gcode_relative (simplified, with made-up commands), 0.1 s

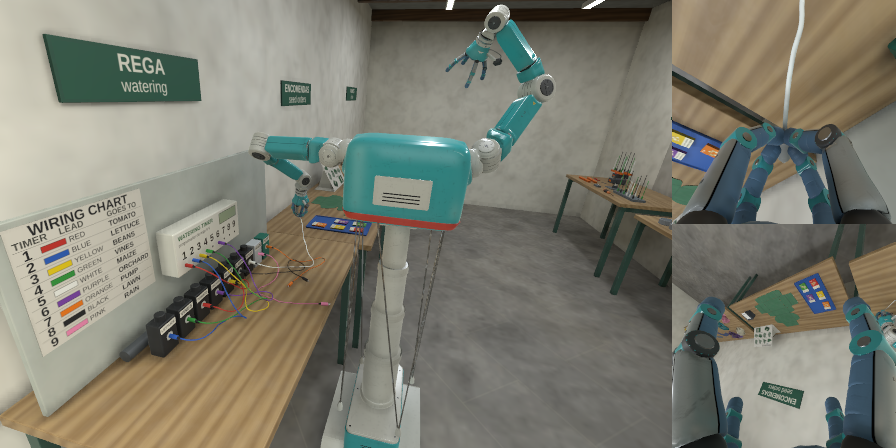R 287 -184 875, 57 28 -77, -26 95 15, 126, tips 0 -73 123, 72 0 123, 0 72 123, -72 0 123. L 308 512 180, 20 14 -97, -98 13 -18, 7, tips 0 8 120, 7 0 121, 0 -13 124, -14 0 124. Base. Camera -1243 -17 777, 91 19 -36, 23 -97 5

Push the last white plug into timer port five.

T2 G91 G1 X0.9 Y-22.7 Z11.8 A0.3 B0.0 C-1.2 S0.0
T2 M100 (index) 2.0 0.0 2.0
T2 M100 (middle) 0.0 -2.0 2.0
T2 M100 (ring) -2.0 0.0 3.0
